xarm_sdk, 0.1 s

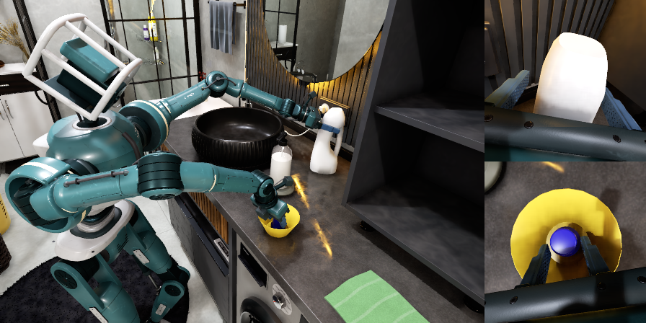R 560 89 975, 24 37 -90, 85 -53 0, 46. L 729 519 1147, 96 4 -27, 4 -100 1, 102. Camera 612 -641 1621, -20 84 -51, 97 24 1
right.set_servo_cartesian([560.4, 89.1, 975.4, 179.7, -26.4, 57.9])
right.set_gripper_position(353)
left.set_servo_cartesian([728.8, 519.0, 1146.7, 178.5, -74.5, 3.8])
left.set_gripper_position(788)

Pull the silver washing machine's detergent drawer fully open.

right.set_servo_cartesian([559.7, 89.0, 977.5, 179.6, -26.5, 58.0])
left.set_servo_cartesian([726.2, 518.9, 1148.2, 178.4, -74.5, 3.8])
